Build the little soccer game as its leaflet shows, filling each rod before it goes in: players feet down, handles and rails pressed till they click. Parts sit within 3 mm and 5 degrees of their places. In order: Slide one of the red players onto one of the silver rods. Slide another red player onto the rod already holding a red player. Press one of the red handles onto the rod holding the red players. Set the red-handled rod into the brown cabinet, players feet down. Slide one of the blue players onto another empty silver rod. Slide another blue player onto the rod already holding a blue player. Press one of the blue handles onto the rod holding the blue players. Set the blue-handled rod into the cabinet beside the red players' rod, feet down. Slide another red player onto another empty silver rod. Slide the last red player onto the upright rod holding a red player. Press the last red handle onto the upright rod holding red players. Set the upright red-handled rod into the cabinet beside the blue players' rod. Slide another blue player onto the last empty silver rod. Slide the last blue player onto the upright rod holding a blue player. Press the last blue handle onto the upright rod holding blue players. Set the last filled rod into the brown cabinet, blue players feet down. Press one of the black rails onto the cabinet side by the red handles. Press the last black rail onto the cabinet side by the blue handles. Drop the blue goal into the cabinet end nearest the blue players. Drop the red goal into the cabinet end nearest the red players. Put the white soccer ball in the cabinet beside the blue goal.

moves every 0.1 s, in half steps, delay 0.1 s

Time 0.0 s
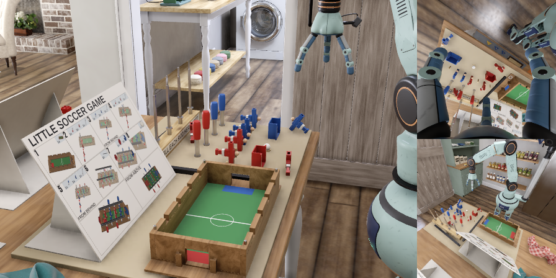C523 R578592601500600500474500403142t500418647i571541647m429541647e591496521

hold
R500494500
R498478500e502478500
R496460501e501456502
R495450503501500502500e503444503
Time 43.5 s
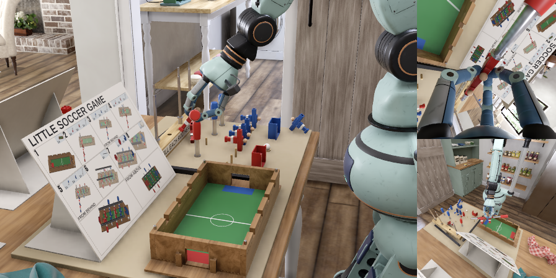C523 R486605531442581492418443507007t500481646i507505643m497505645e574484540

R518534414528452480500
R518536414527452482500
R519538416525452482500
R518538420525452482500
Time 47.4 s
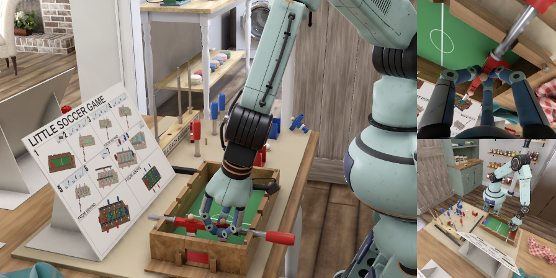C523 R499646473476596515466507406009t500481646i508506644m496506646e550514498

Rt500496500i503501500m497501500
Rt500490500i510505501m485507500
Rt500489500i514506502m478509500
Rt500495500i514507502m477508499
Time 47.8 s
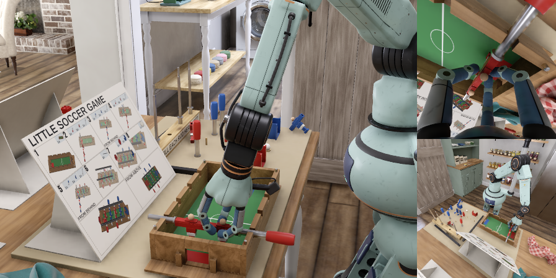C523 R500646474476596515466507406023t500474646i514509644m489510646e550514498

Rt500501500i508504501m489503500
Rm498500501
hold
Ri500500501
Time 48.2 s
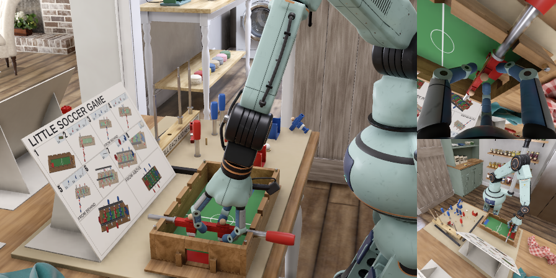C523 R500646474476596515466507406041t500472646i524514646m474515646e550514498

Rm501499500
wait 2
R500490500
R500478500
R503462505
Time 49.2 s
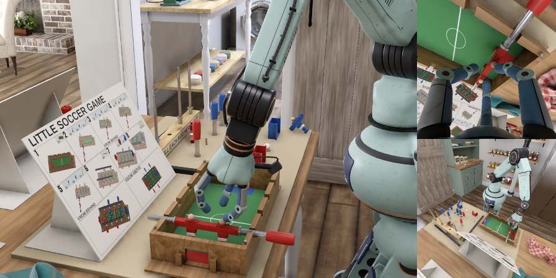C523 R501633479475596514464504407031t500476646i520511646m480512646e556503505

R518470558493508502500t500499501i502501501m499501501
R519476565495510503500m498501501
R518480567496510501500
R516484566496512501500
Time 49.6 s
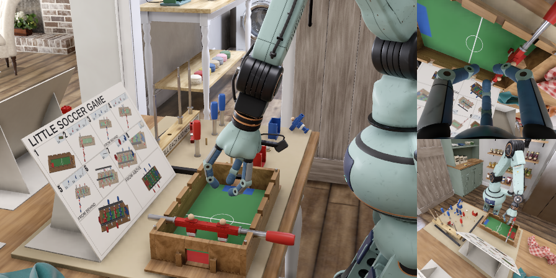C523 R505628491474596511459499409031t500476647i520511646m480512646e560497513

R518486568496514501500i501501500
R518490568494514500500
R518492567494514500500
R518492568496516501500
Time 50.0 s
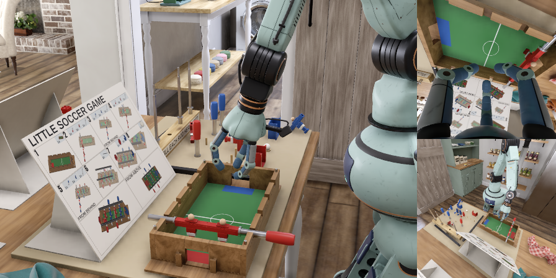C523 R509625508474596509449494414033t500475647i522512647m479512646e565490524

R516494568496516501500
R515496570495518503500
R516498568493518502500
R515498570494520500500
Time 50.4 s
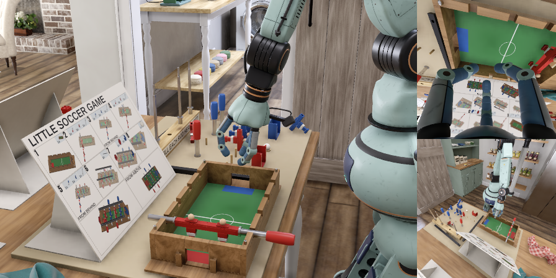C523 R512624521474596508440490421034t500475647i522513647m479512646e568488530

R516500568496520501500
R516500568495522503500
R514500567495522503500
R515502570495522503500
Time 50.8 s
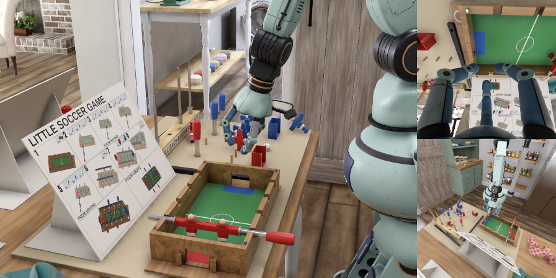C523 R515624538474596507427485433034t500475647i522513647m479512646e571486539

R515502570493524502500
R515504570493524502500
R513504569495524503500
R513504569495526503500
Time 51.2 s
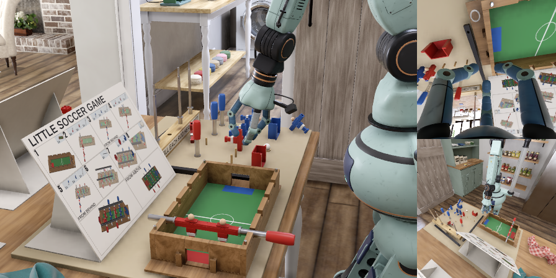C523 R518625552473596507418481446034t500475647i522513647m479512646e571486544

R514504567495526503500
R513504569495524505500
R513504569495524505500
R513504571495524505500
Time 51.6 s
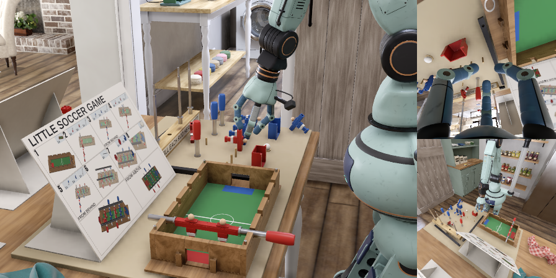C523 R521627567472596507410476463034t500475647i522513647m479512646e572486551

R511504569495524505500
R511506569495524505500
R513508571494524507500
R511508569494524507500
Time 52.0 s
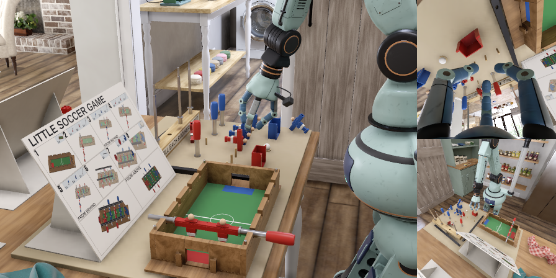C523 R524628582469595508406471481034t500475647i522513647m479512646e571488559

R511508569496522507500
R511508569496520507500
R511508569496520507500
R511510569496520507500
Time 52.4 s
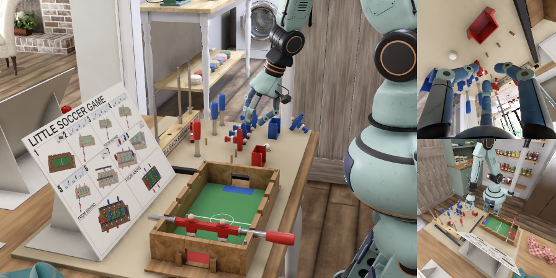C523 R527631597465593509406465497034t500475647i522513647m479512646e571490569

R511512571496520509500
R509510568496518509500
R509512568496518509500
R509514568498516510500
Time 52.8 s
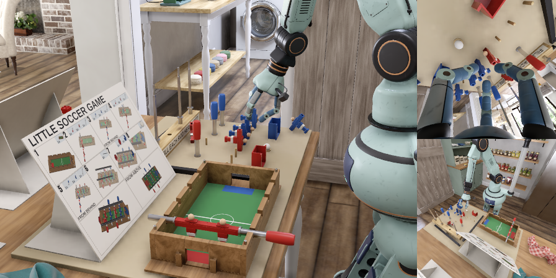C523 R529633613461591511409460512034t500475647i522513647m479512646e572494579

R511514571498516510500
R510514566498514510500
R508514560498512510500
R505510545498510508500
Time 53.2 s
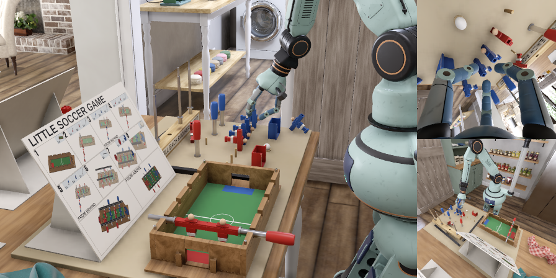C523 R531637629455588513415453524034t500475647i522513647m479512646e574501591

R503506530
hold
R499500504
hold
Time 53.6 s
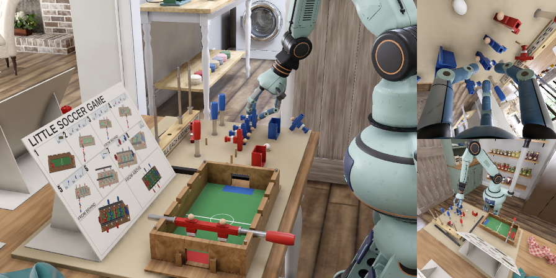C523 R532638633454588514416452526034t500475647i522513647m479512646e575502593

R500500500
R500502500
R495508503
R490518506
R486532507502502499500
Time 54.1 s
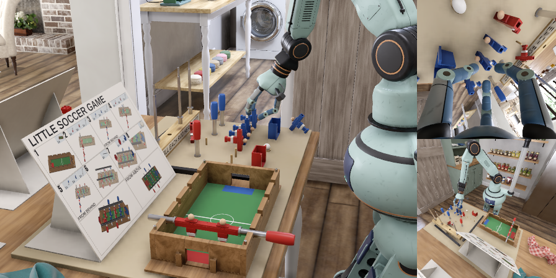C523 R531639633454588514416452526034t500475647i522513647m479512646e574503594

R483538510t500505500i495497500m504498500
R485532509
R491520504t500506500m504497500
R496508501t500506500i495497500m504497500
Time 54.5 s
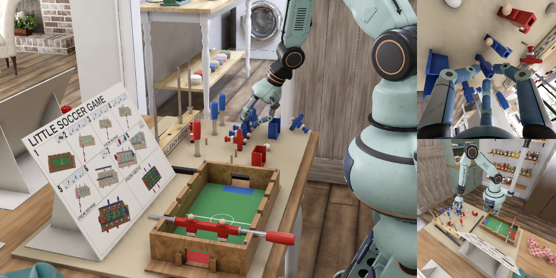C523 R528646635455588515416452526026t500479647i518510647m482511647e570509598

Rt500505500i495497500m504497500
R500500500t500506500i495497500m504498500
Rt500506500i495497500m505498500
Rt500505500i499500500m501500500
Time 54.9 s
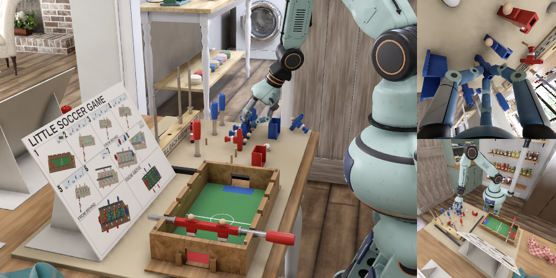C523 R528646635454588515416452526015t500486647i514508647m485508647e569510598

Rt500506499
Rt500506500
Rt500501499i496498498m504498498
Rt500504497i492495496m508495496
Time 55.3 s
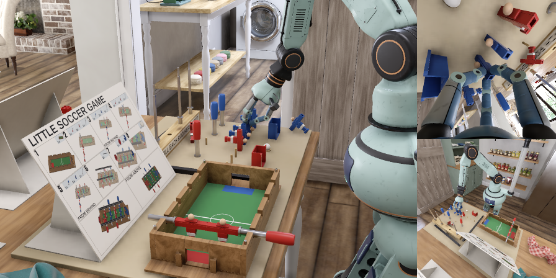C523 R528646635454588515416452526011t500491647i514508647m485508647e569510598

Rt500505496i490494495m510494495
Rt500507496i490495495
Rt500508496i489495495m510495495
R500496500i488494494m511495495
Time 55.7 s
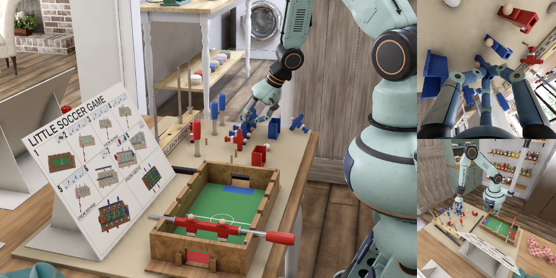C523 R528646635455588515416452526009t500491646i512506647m487507646e569510598

R500488502t500508496
R498474501500500498500m512495494
R498458501
R493444502507500498500t500506497
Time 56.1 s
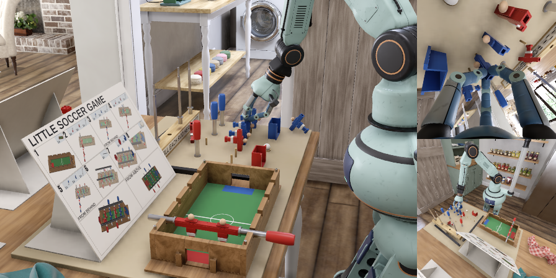C523 R527641635455588515416453526007t500493645i512506647m487506646e571506595

R483432508516500494500
R470428513523502491500
R457426516528504488500
R449426514526504488500
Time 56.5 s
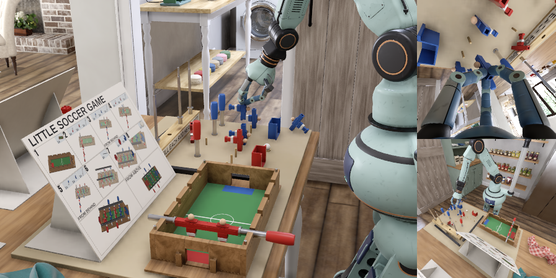C523 R522626638461587530414454520007t500493645i512506647m487506646e572496583

R445426513522504487500
R445430513517504490500
R448440510510504492500
R453450507503504495500
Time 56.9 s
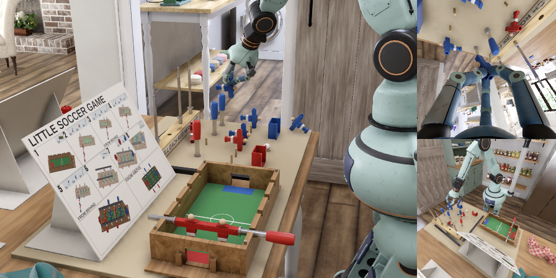C523 R511612640467585542411457517007t500493645i512506647m487506646e572493575

R448446510499506496500
R440440510497506497500t500505498i487495494m512496494
R430438507492504500500
R428440508487502503500
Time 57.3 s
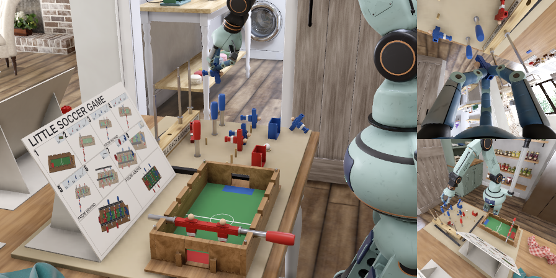C523 R497598641472587540411461522007t500493646i512506647m487506646e569492571

R428444508480500505500
R425448510477498509500
R424454514476494513500
R426466514474490514500
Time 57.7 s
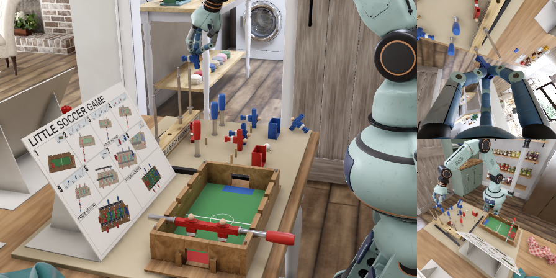C523 R483588643468590528412460526007t500493646i512506647m487506646e566495574

R441480514478490513500
R462492513485492511500
R481498510
R495500505497498503500
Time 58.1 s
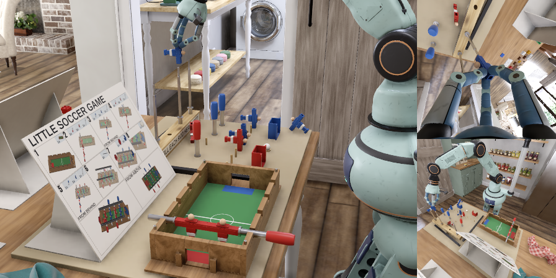C523 R472584645459591512413458526007t500493646i512506647m487506646e560504582

hold
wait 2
R500500500i487496493m513496494
R502500499
R505500497501500504500
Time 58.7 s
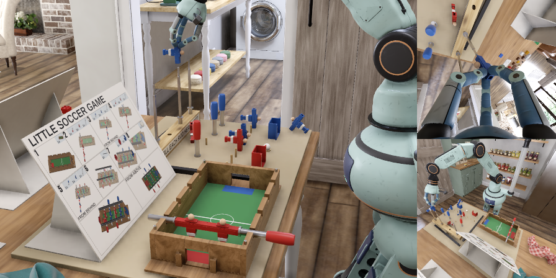C523 R472584645459590512414457526007t500493646i512506647m487506646e561504582

R507502498
R504504499
R502510500500500502500
R500512500
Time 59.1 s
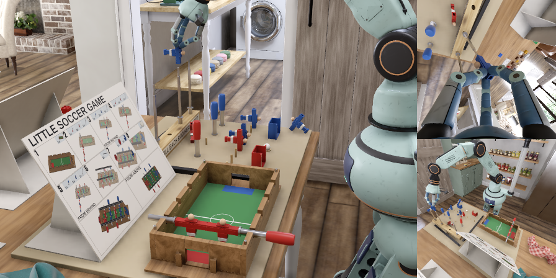C523 R473585644457589512415455526007t500493646i512506647m487506646e562502581

R500512500
R500516500
R500516500
R500510500t500504498i486496493m514496493
